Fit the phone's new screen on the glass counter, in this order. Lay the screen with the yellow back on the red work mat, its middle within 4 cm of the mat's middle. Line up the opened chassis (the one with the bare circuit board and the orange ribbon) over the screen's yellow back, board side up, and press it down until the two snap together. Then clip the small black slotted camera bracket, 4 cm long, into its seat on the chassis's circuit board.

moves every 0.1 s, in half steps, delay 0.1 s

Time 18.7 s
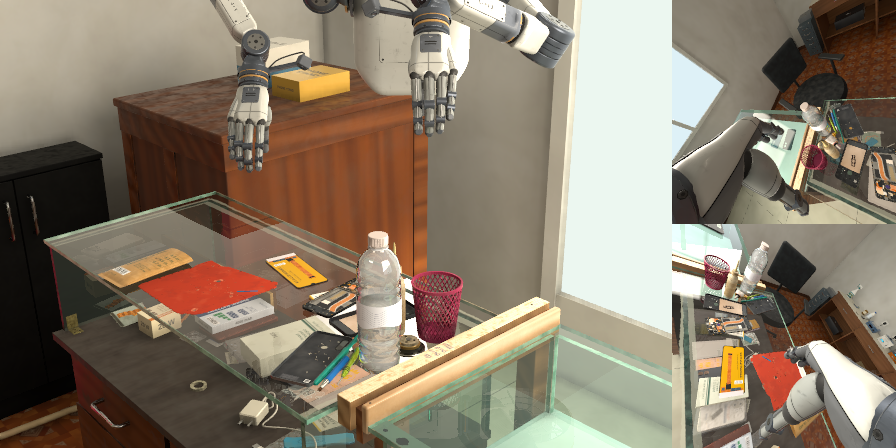C521 R457624667500600501489501401096t515488623i521606624m504606625r487607622l472604602e429526725 L532590601500600500510500600096t515512623i521394624m504394625r487393622l472396602e592568649

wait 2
Ri501500500r500489501l500498501
Ri502500500m501500500r500458494l502476507
Ri502500500m502500500r502437467l506446496
Rm502500500r503449447l507439468
Rr502476456l505461455
Rr501496479l501489465
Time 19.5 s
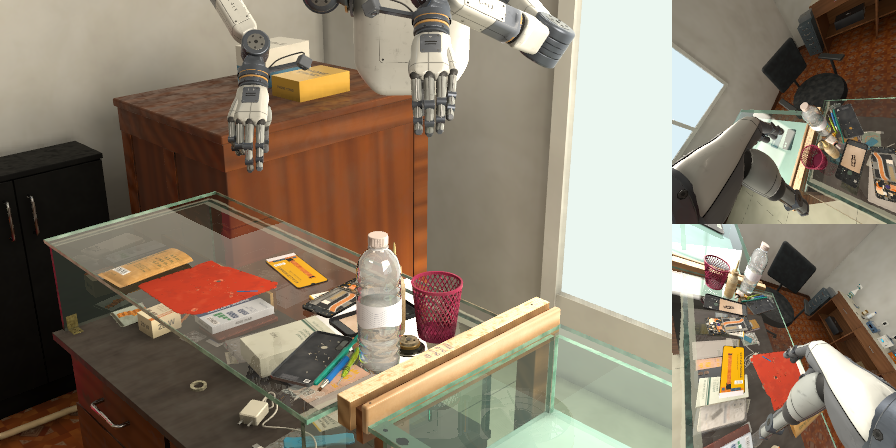C521 R457624667500600501489501401096t515488623i523606624m506606625r490540580l478541587e429526725 L532590601500600500510500600096t515512623i521394624m504394625r487393622l472396602e592568649

Rl500501483
Rt500501500i501499500m500499500r500501495
R508506488t500512501i500485501m500488500r500501496l501500497 L517500504500498500500
R521514472i500485501 L543500511500494500500
R527520464t500514501i500487500m500488500 L569500517500490500500
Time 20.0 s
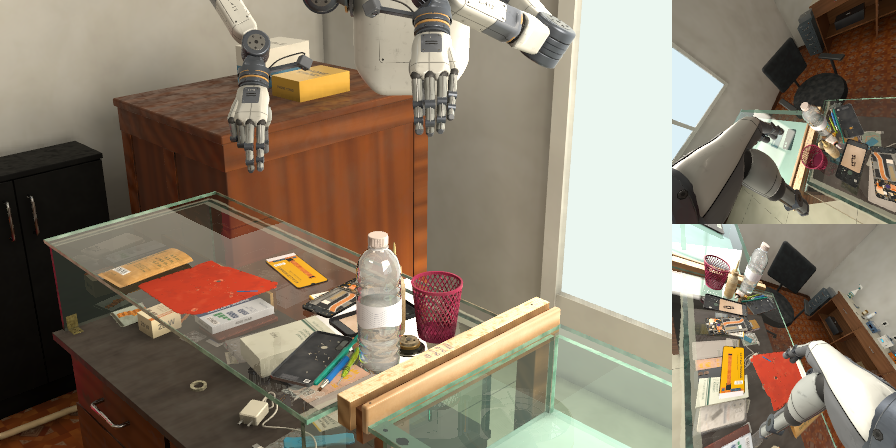C521 R458625665500600501489501401089t515494624i523596626m506600625r490540567l479539560e428530723 L534590602500600500508500600096t515512623i521394624m504394625r487393622l472396602e596569650

R526518465t500510500i500496500m500490500 L586502522500488500500
R516512476t500506500i500496500m500495500 L596502524500488500500
R505506491t500503500m500495500 L597500526503488500500
R502502499t500511500i500493500m500496500r500500499l500500499 L597500526503486500500
Rt500502500i500499500m500499500 L596500524500486500500e576496544
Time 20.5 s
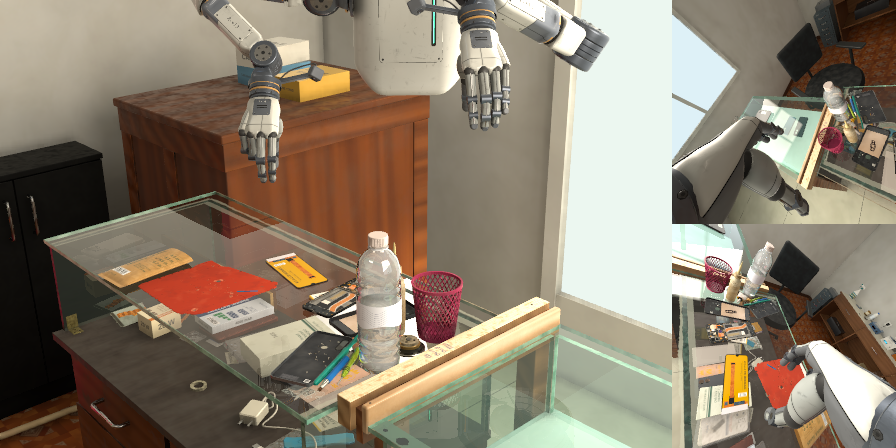C521 R463629659500600501489501401066t515507624i523587625m506588625r490540566l479539560e425541722 L559590608499600500497500600096t515512623i521394624m504394625r487393622l472396602e616572658

Rt500499500i500501500m501500500 L594500525502488499500e575490549
Rm500501500 L594500525502488499500
Rr500500501l500500501 L582500520500488500500
L560500515500492500500
L536500509502496499500
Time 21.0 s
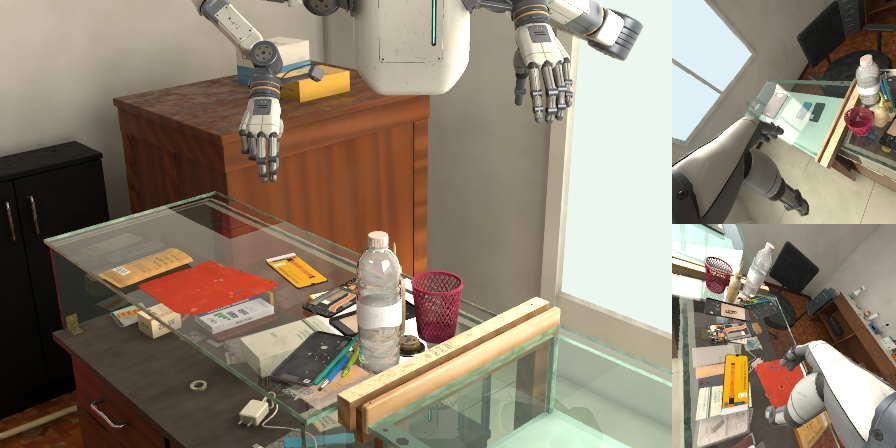C521 R463629660500600501489501401064t515508624i523586625m506587625r490540566l479539559e425541722 L583590615499600500485500599096t515512623i521394624m504394625r487393622l472396602e634570672

L514500504502498499500
L503500500
hold
hold
R499500498500502500500
R492500496498508501500
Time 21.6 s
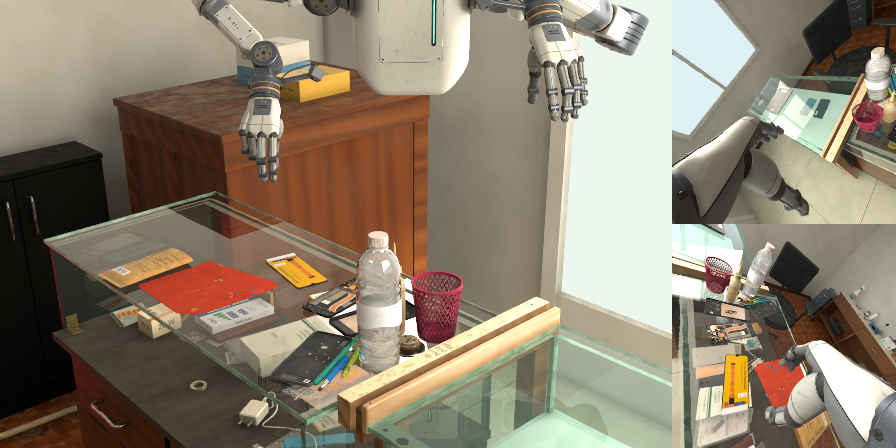C521 R463629659500600501489501401064t515508624i523586625m506587625r490540567l479539560e425541722 L586590615500600500484500599096t515512623i521394624m504394625r487393622l472396602e635569673

R484502493497516500500
R474506491497524500500e496528514
R468510490494534500500e497548518
R467514491494542500500e497560515
R471518490496546498500e502570514
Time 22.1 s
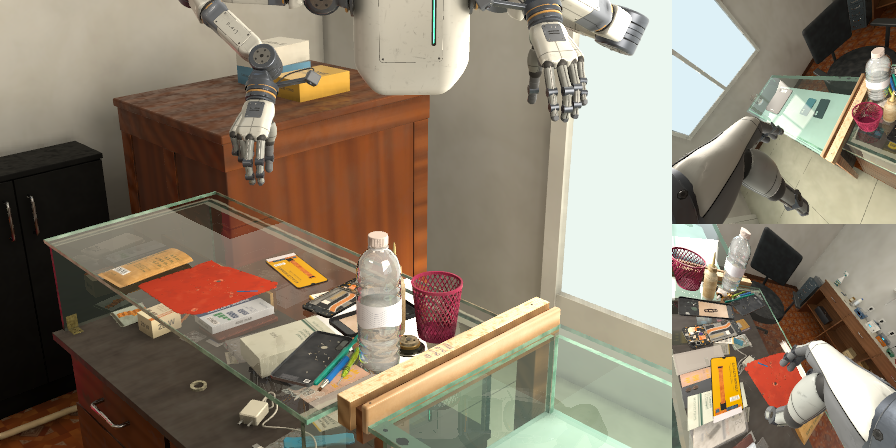C521 R457630657500600497467497406064t515508624i523586625m506587625r490540567l479539560e424551726 L586590615500600500484500599096t515512623i521394624m504394625r487393622l472396602e635569673

R478520490499548496500e505582506
R491524489500548494500e510586494
R505526488500548494500e516588479
R520522486502542496500e521584466
R532518486505538496500e528580456
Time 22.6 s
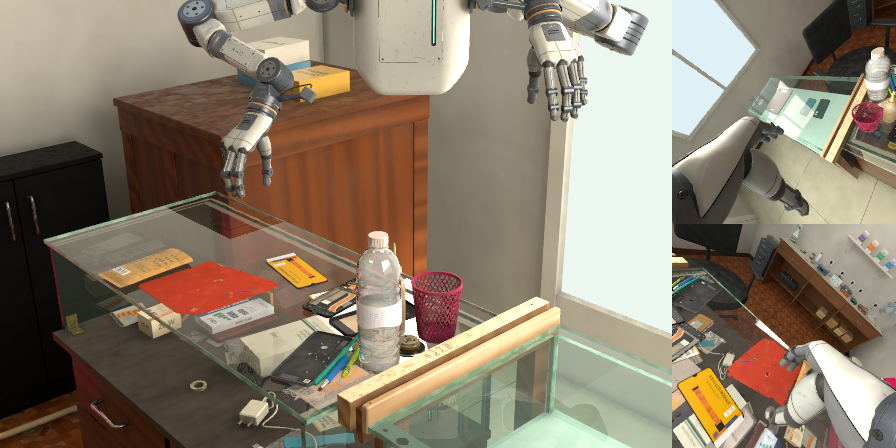C521 R455636654503600496429499429064t515508624i523586625m506587625r490540567l479539560e427574722 L586590615500600500484500599096t515512623i521394624m504394625r487393622l472396602e635569673

R541510484506532498500e533570446
R547504481504524499500e535558442
R547496481504520502500e536548441
R542490485503516503500e535534445
R538488486503510503500e530522452
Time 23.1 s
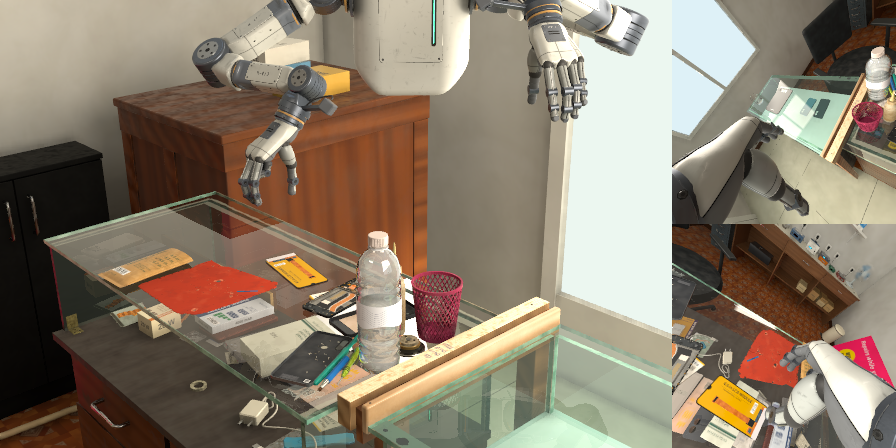C521 R466637649503600499414502450064t515508624i523586625m506587625r490540567l479539560e437588707 L586590615500600500484500599096t515512623i521394624m504394625r487393622l472396602e635569673

R529488488503508503500e523516459
R519490492e518510472
R510496497500502503500e510504487
hold
R500500500
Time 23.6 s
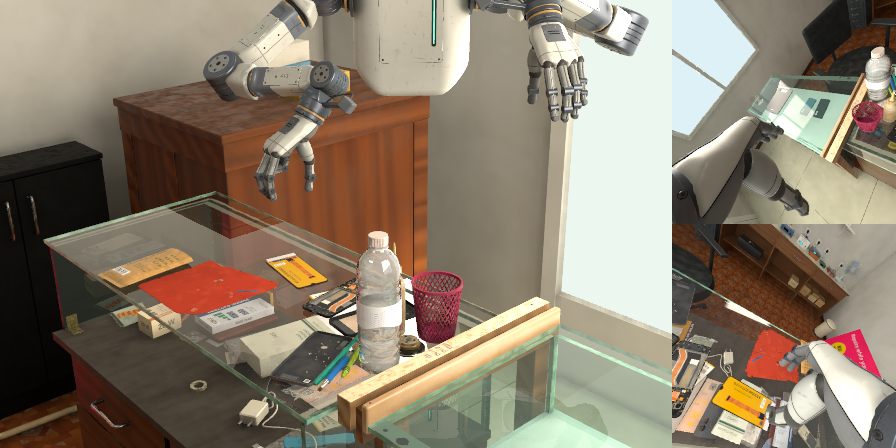C521 R472635647500600500411500454064t515508624i523586625m506587625r490540567l479539560e441591701 L586590615500600500484500599096t515512623i521394624m504394625r487393622l472396602e635569673

hold
hold
R500502500 L500502500
R500510500e498510501 L500510500e500508500
R500524500e498524501 L500524500e500522500
R500536500e498536501 L500536500e500536500
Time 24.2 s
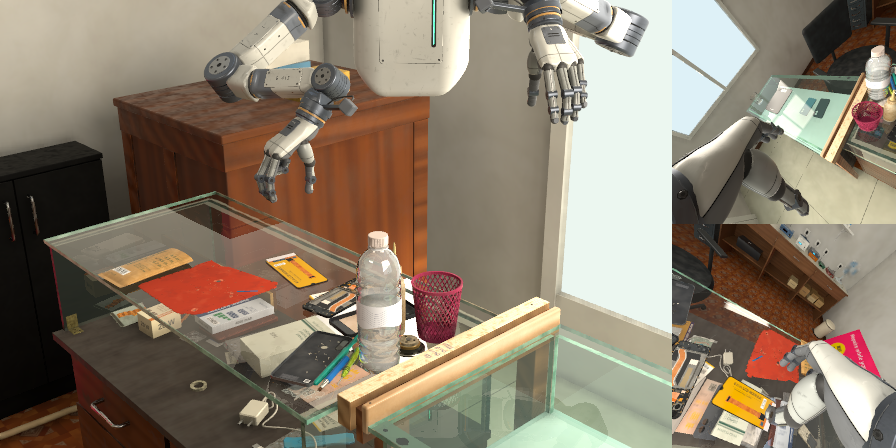C521 R472638647500600500411500454064t515508624i523586625m506587625r490540567l479539560e441593701 L586592615500600500484500599096t515512623i521394624m504394625r487393622l472396602e635571674

R500546500e498542501 L500544500e501542502
R500552500e500544503 L500550500e503546503
R500546500e500542503 L500546500e501544502
R500540500e500540500 L500542500e500540500
R500538500e500540500 L500540500e500540500
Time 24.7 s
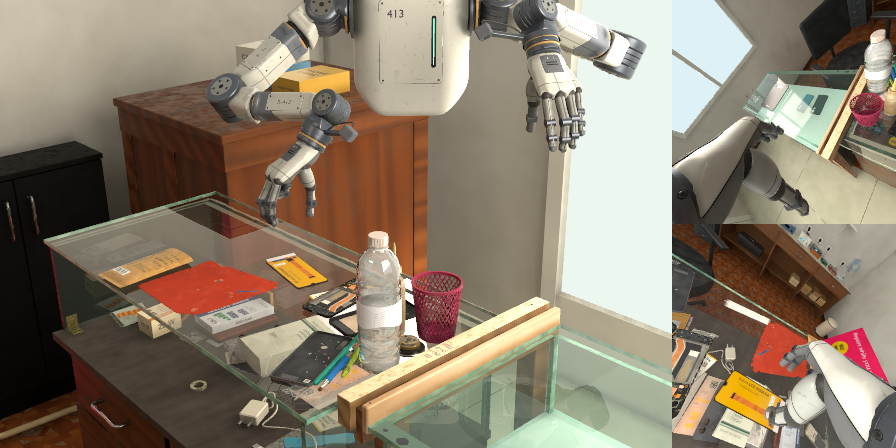C521 R472651647500600500411500454064t515508624i523586625m506587625r490540567l479539560e441605701 L586605615500600500484500599096t515512623i521394624m504394625r487393622l472396602e635583674

R500538500e500540500 L500540500e500540500
R500538500e500540500 L500540500e500540500
R500540500e500540500 L500538500e500540500
R500538500e500538500 L500536500e500538500
R500538500e500538500 L500538500e500538500
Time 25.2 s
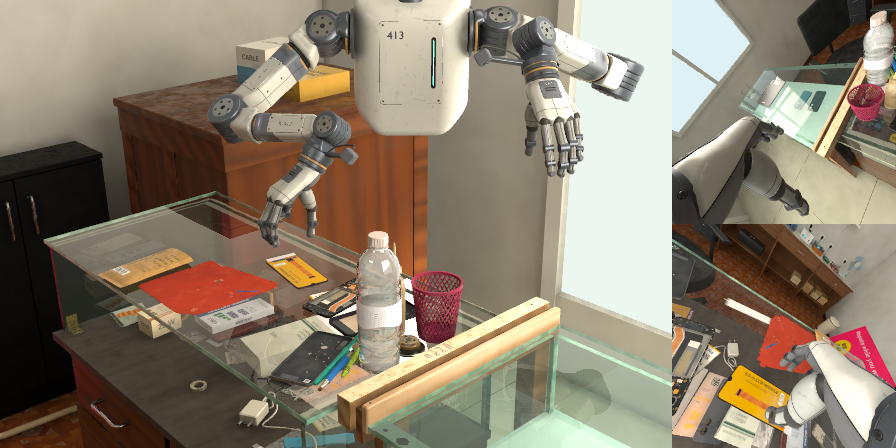C521 R472661647500600500411500454064t515508624i523586625m506587625r490540567l479539560e441616701 L586616615500600500484500599096t515512623i521394624m504394625r487393622l472396602e635594674

R500538500e500538500 L500538500e500538500
R500536500e500538500 L500538500e500538500
R500534500e499538498 L500534500e499538498
R500526500e497536497 L500526500e499534496
R500514500 L500514500e500518497
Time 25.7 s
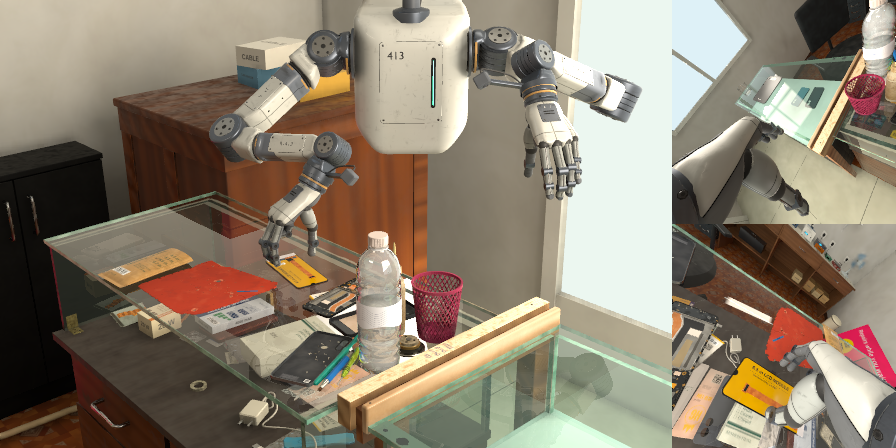C521 R472671647500600500411500454064t515508624i523586625m506587625r490540567l479539560e441626701 L586625615500600500484500599096t515512623i521394624m504394625r487393622l472396602e635604674

Le499506498
hold
hold
L500500500
hold
R501508507
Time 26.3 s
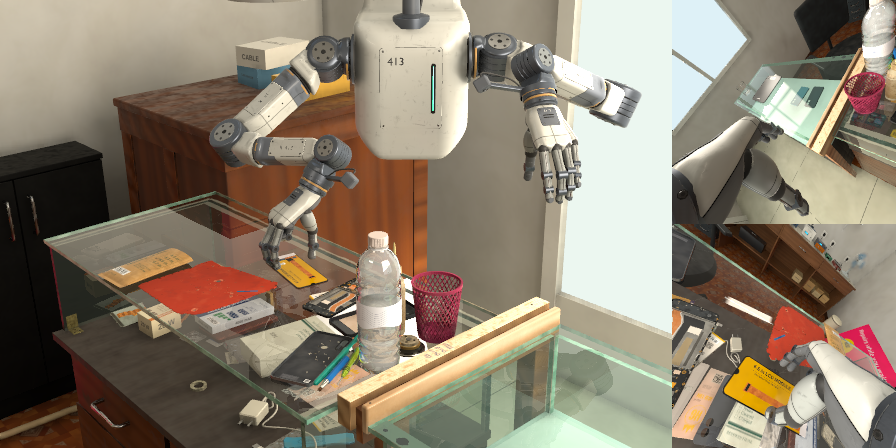C521 R472671647500600500411500454064t515508624i523586625m506587625r490540567l479539560e441627701 L586626615500600500484500599096t515512623i521394624m504394625r487393622l472396602e635605673

R501518517502500499500
R500522516
R500518506
R498512501
R500506500
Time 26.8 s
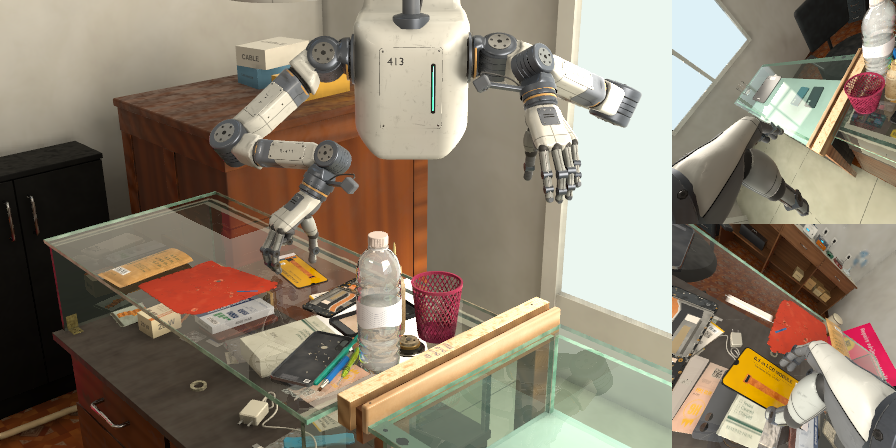C521 R472675650500600500411500454064t515508624i523586625m506587625r490540567l479539560e441628703 L586626615500600500484500599096t515512623i521394624m504394625r487393622l472396602e635605673

hold
hold
R500502500
R500504500
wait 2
Rt500505500i500495500m500495500
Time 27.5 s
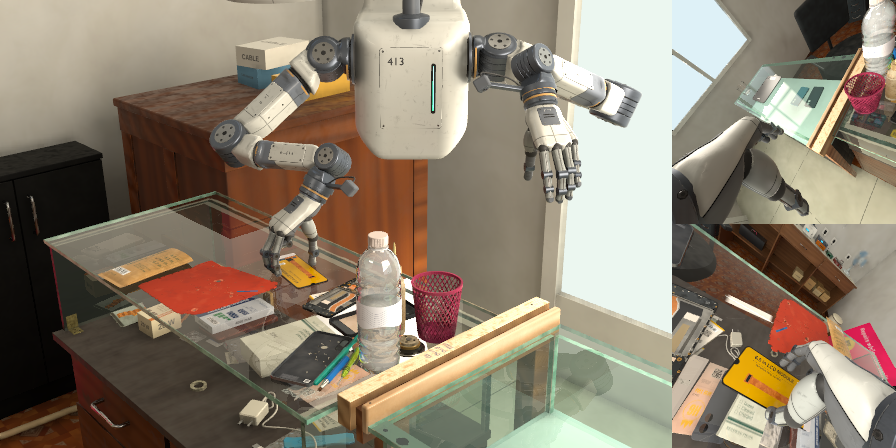C521 R472676650500600500411500454064t515508624i523586625m506587625r490540567l479539560e441628703 L586626615500600500484500599096t515512623i521394624m504394625r487393622l472396602e635605673

hold
Ri500495500
Rt500504500i500495500m500495500
Rt500504500i500495500
Rt500504500i500495500m500495500
Rt500499500i500495500m501500500
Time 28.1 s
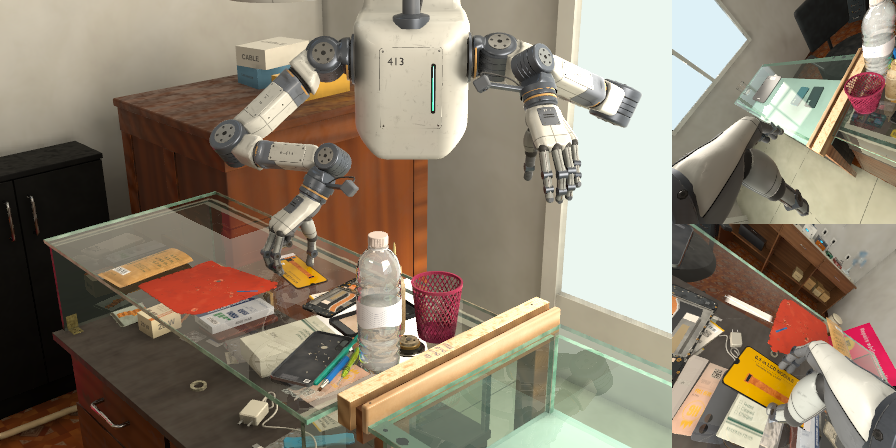C521 R472676650500600500411500454053t515513625i523579625m506581625r490540567l479539560e441628703 L586626615500600500484500599096t515512623i521394624m504394625r487393622l472396602e635605673

Rt500501500i500499500m500499500
Rt500504500i500498500m500498500r500501498l500500498
Rr500500497
Rr500500497l501500497
Rr500500497
Rl501501498
Rr500501498l500501498
hold
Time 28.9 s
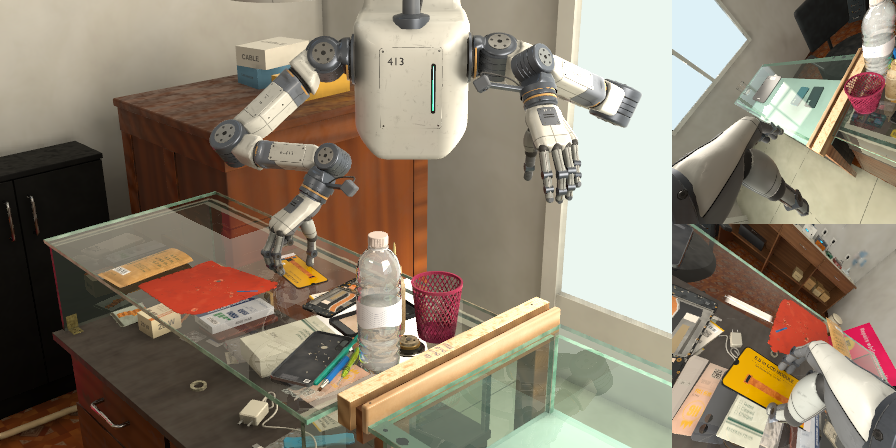C521 R472676650500600500411500454052t515513625i524578626m506581625r490541561l479540555e441628703 L586626615500600500484500599096t515512623i521394624m504394625r487393622l472396602e635605673

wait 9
R501500502
hold
R500498500
R500496500
R499492498
R499490498
R500490500
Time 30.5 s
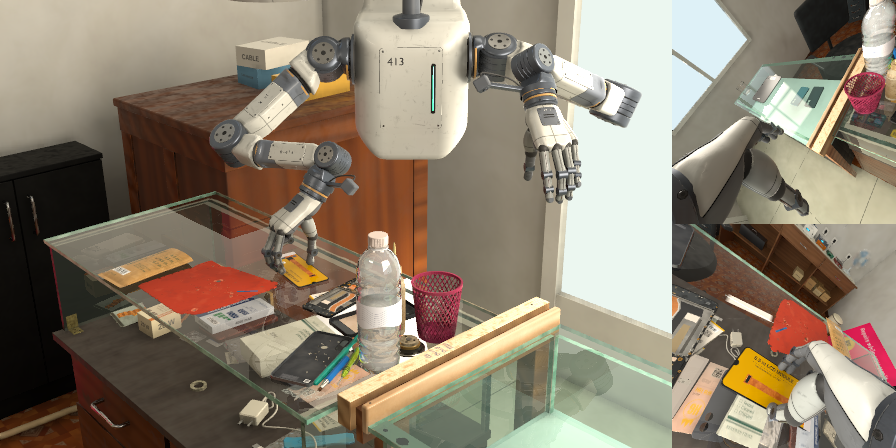C521 R472675650500600500411501454052t515513625i524578626m506581625r490541561l479540555e441627703 L586626615500600500484500599096t515512623i521394624m504394625r487393622l472396602e635605673

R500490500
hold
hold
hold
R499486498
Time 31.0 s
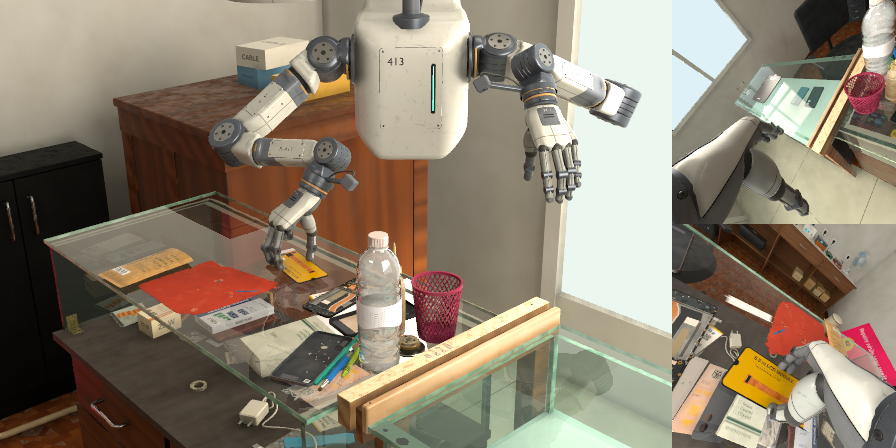C521 R472673650500600500411500454052t515513625i524578626m506581625r490541561l479540555e440627703 L586626615500600500484500599096t515512623i521394624m504394625r487393622l472396602e635605673

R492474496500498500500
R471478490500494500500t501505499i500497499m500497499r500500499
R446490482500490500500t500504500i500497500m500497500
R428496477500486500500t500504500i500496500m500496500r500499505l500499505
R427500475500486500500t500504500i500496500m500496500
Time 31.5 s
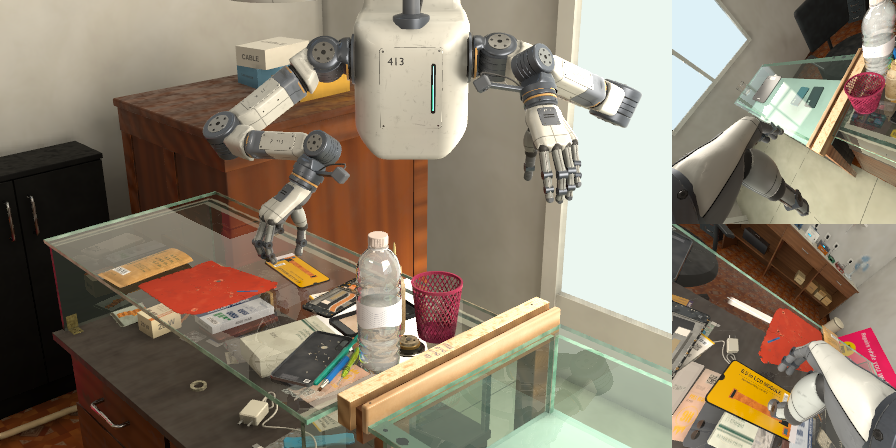C521 R464669647500600501414501449043t515518624i524575625m506577625r490541561l479540555e434620707 L586626615500600500484500599096t515512623i521394624m504394625r487393622l472396602e635605673

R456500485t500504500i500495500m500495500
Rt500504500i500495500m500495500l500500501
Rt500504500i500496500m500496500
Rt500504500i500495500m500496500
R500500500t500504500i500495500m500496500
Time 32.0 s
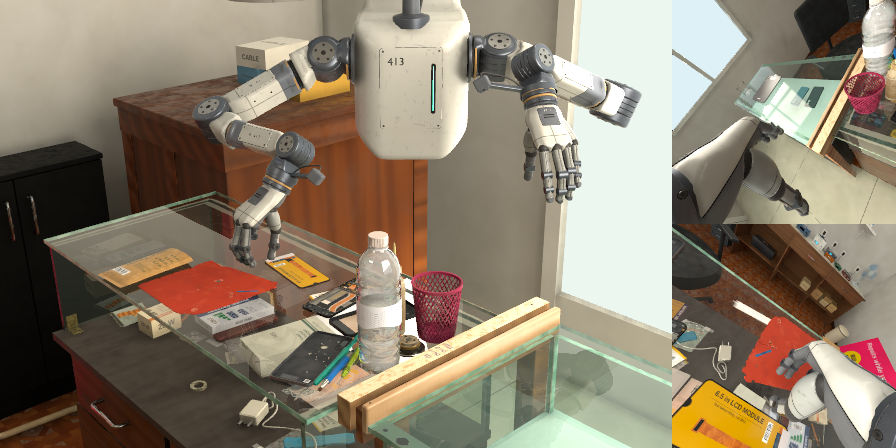C521 R456669644501600501416501445030t515524624i524568625m506570625r490540566l478539560e432616709 L586626615500600500484500599096t515512623i521394624m504394625r487393622l472396602e635605673

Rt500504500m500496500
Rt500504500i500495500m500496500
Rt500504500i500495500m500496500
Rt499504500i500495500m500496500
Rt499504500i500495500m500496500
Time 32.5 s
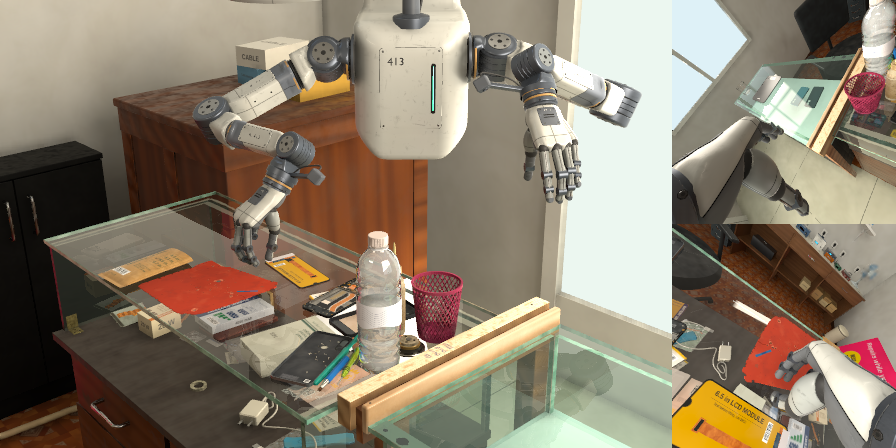C521 R456669644500600501416501445017t516530624i524560625m506564625r490540566l478539560e432616709 L586626615500600500484500599096t515512623i521394624m504394625r487393622l472396602e635605673

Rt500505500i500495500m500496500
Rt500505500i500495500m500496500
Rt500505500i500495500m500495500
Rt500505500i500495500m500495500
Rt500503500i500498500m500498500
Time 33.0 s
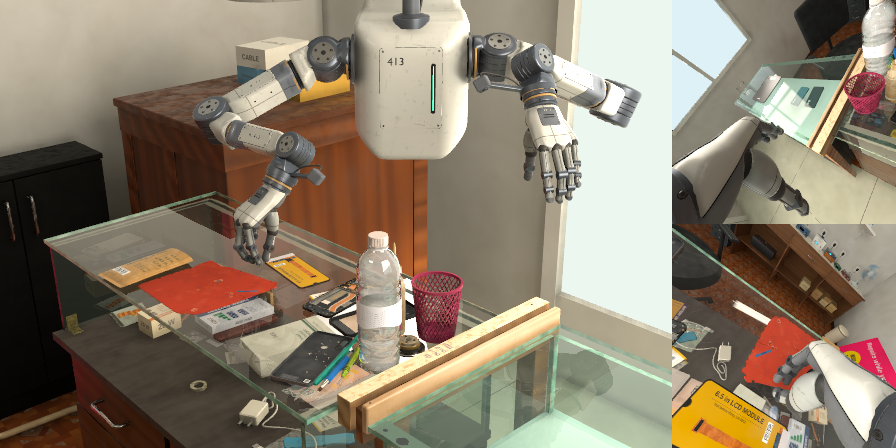C521 R456669644500600500416501445004t515537625i524553626m506558625r490540566l478539560e432616709 L586626615500600500484500599096t515512623i521394624m504394625r487393622l472396602e635605673

R514502504t500486500i500517500m500513500
R536504512500504500500t500473500i502530500m500526500
R551506517500506500500t500471500i500527500m500528500
R557506518500504500500i499521499
R554506518500504500500i499510499
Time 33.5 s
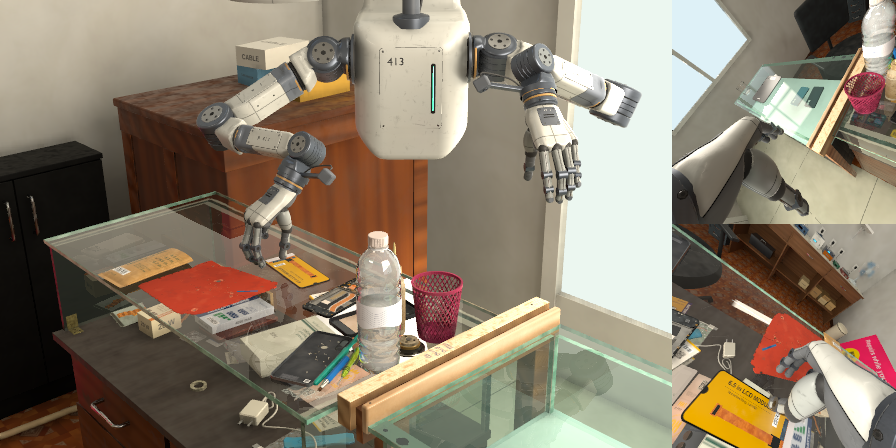C521 R464670647500600500415500447053t515513625i525579626m506582625r490540566l478539560e436622706 L586626615500600500484500599096t515512623i521394624m504394625r487393622l472396602e635605673

R550506516500506500500
R533504511
R514502504
R503500500500500500500
R500500500
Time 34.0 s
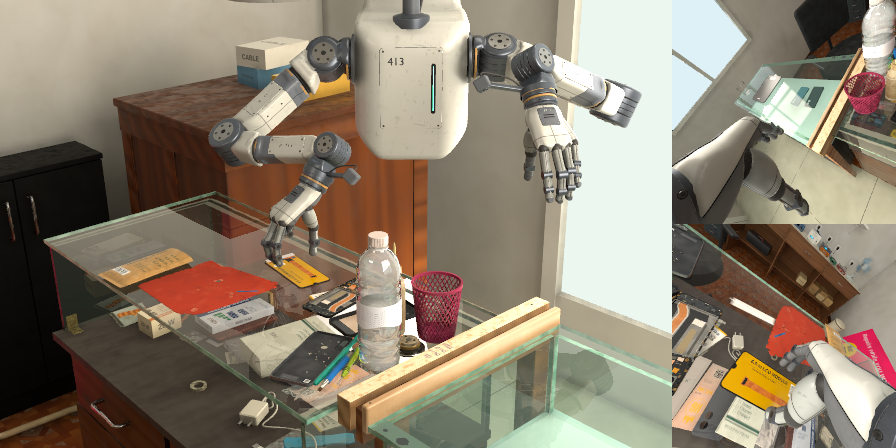C521 R473671650500600500413500450064t515507625i524586625m506587625r490540566l478539560e440627703 L586626615500600500484500599096t515512623i521394624m504394625r487393622l472396602e635605673

hold
hold
R497516500500498500500
R493528498
R496528498
R500520500
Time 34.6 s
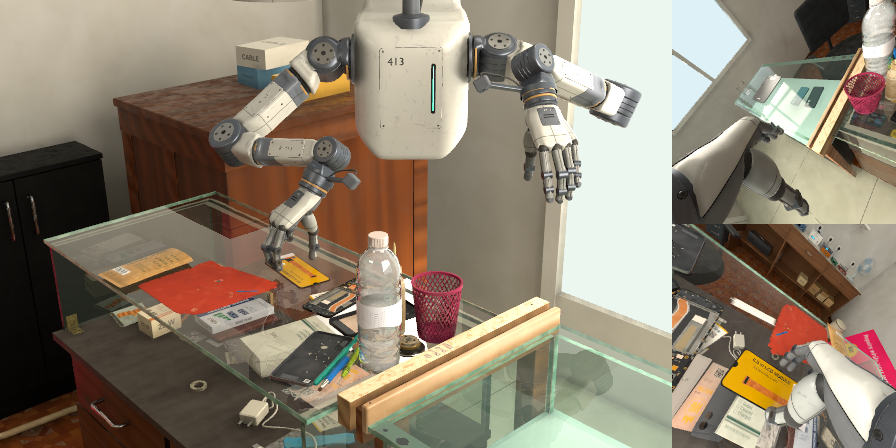C521 R472675650500600500414500449064t515507625i524586625m506587625r490540566l478539560e440628704 L586626615500600500484500599096t515512623i521394624m504394625r487393622l472396602e635605673

hold
R500502500
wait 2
Rt500504499i500495500m500495500
Rt500504500
Rt500505500i500495500
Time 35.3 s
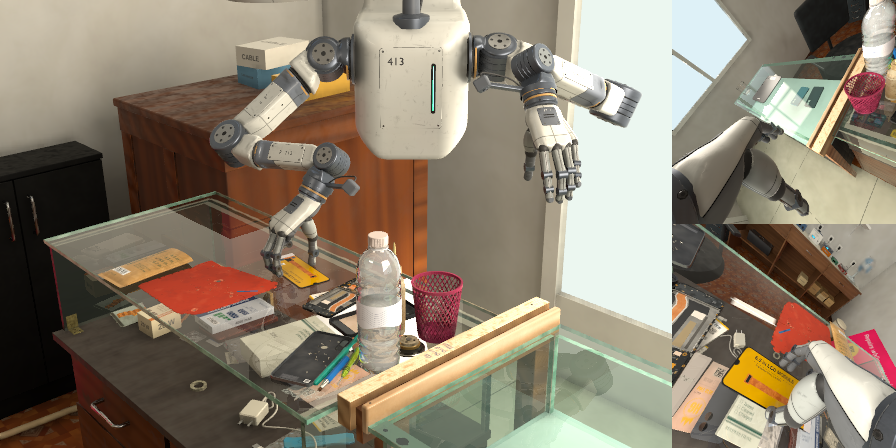C521 R472676650500600500414500449059t515510624i524583625m506584625r490540566l478539560e441628705 L586626615500600500484500599096t515512623i521394624m504394625r487393622l472396602e635605673

Rt500505500i500495500m500495500
Ri500495500
Rt500504500i500495500m500495500
Rt500499500i500495500m501500500
Rt500503500i500499500m500499500
Rt500505500i499498500m500499500r500501498l501500498
Rr500500497l501500497
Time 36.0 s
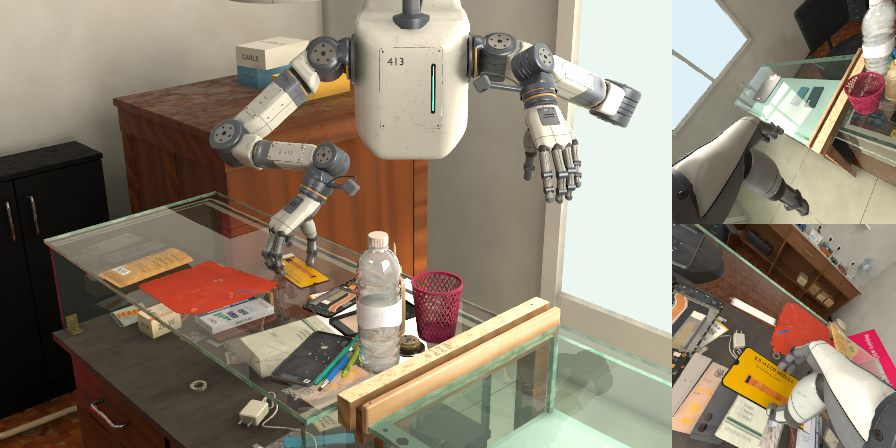C521 R472676650500600500414500449053t515512624i524578625m506581625r490540566l478539560e440628705 L586626615500600500484500599096t515512623i521394624m504394625r487393622l472396602e635605673

hold
Rm500498500r500500497l500500498
Ri500498500l500501498
R500502500500500500500
hold
hold
Rr499501499
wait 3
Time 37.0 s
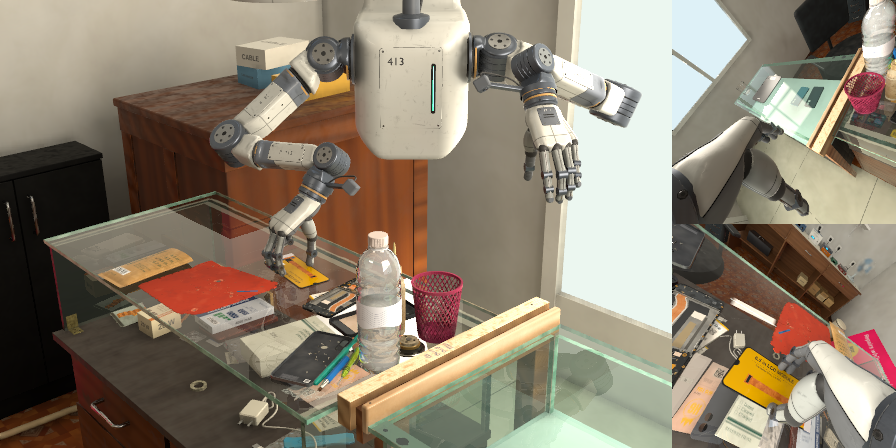C521 R472676650500600500414500449052t515512625i524578626m506581625r490541561l479540555e441628705 L586626615500600500484500599096t515512623i521394624m504394625r487393622l472396602e635605673

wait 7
R500500500
R500496500
R500494500
R500490500
R500488500
R500488500
R500492500
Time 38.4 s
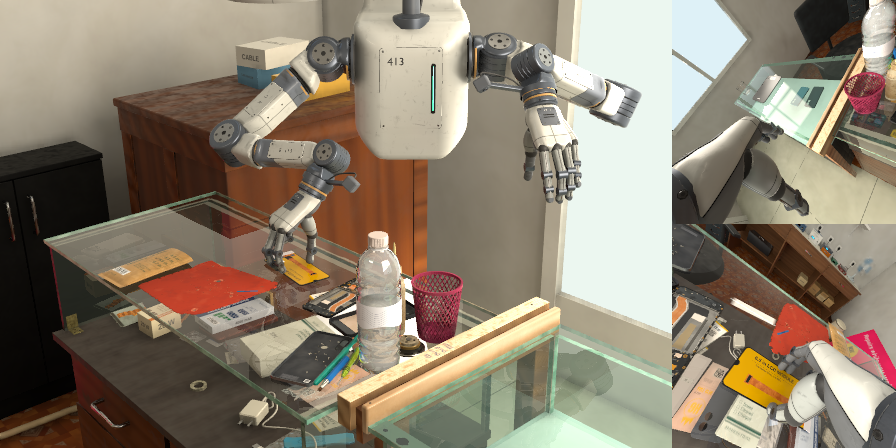C521 R472674650500600500414500449052t515513625i524579626m506581625r490541561l479540555e440628704 L586626615500600500484500599096t515512623i521394624m504394625r487393622l472396602e635605673

hold
hold
hold
R493496498
R488492495
R485492494
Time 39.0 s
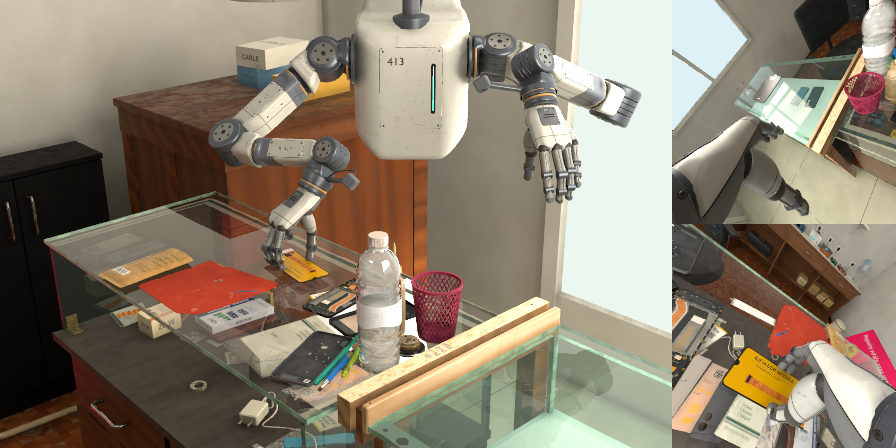C521 R471673649500600500414500449052t515513625i524579626m506581625r490541561l479540555e439627704 L586626615500600500484500599096t515512623i521394624m504394625r487393622l472396602e635605673

R482496494500498500500
R468496490500496500500e479474510
R456498485500494500500
R446498482500492500500
R442500481500490500500
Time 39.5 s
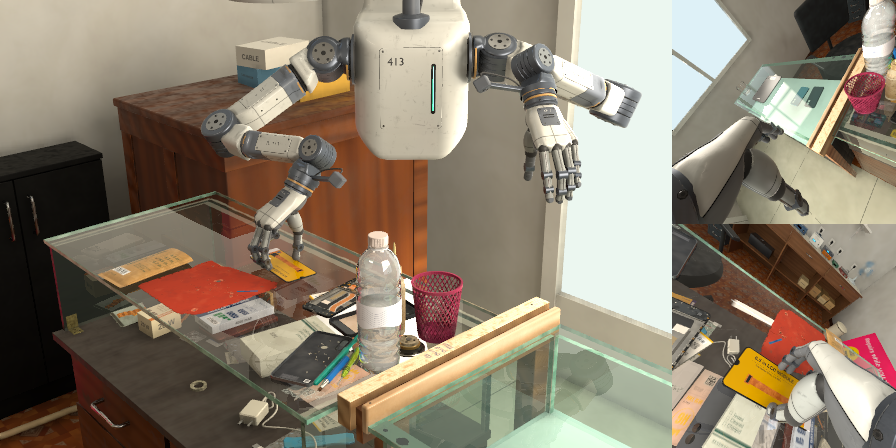C521 R463671646500600500416500446052t515513625i524579626m506581625r490541561l479540555e434620708 L586626615500600500484500599096t515512623i521394624m504394625r487393622l472396602e635605673

R442500481500490500500
R442500481498490501500
R442498481498490501500
R441498479500490500500
R442500481500490500500
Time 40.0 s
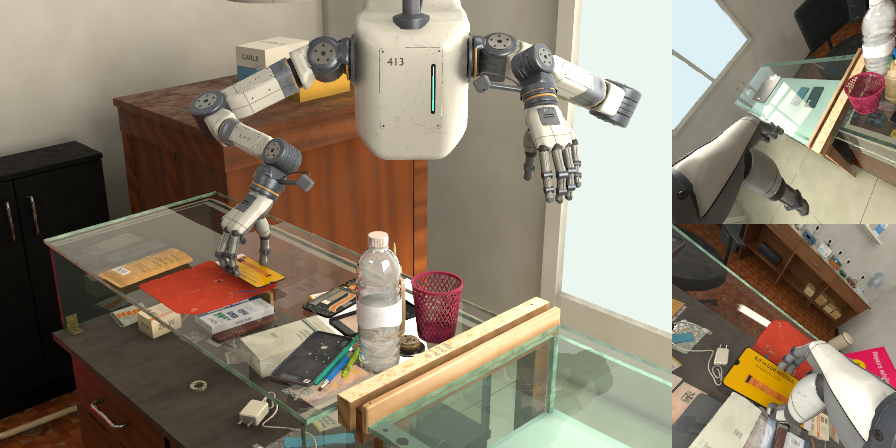C521 R447671641500600500421500438052t515513625i524579626m506581625r490541561l479540555e429611713 L586626615500600500484500599096t515512623i521394624m504394625r487393622l472396602e635605673

R441500479498490501500
R439500480498490501500
R443500482500492500500
R457506486500494500500
R474516491500496500500
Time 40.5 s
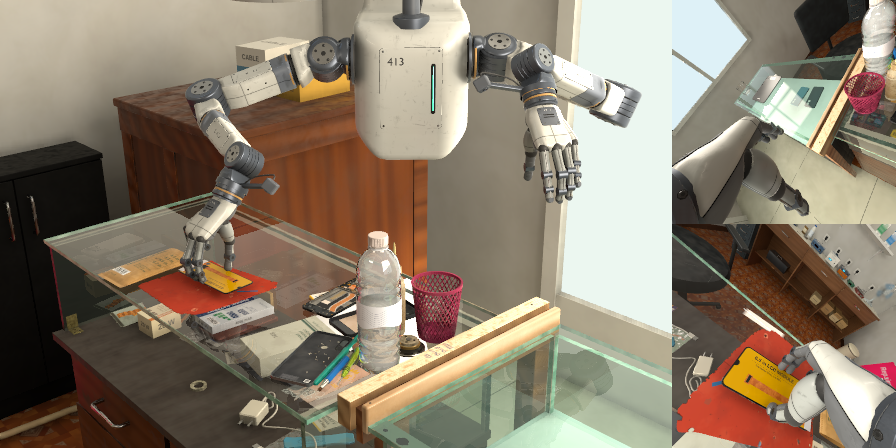C521 R431672636500600500427500432052t515513625i524579626m506581625r490541561l479540555e427607716 L586626615500600500484500599096t515512623i521394624m504394625r487393622l472396602e635605673

R486520496
R496518498
R500510500498500501500
hold
hold
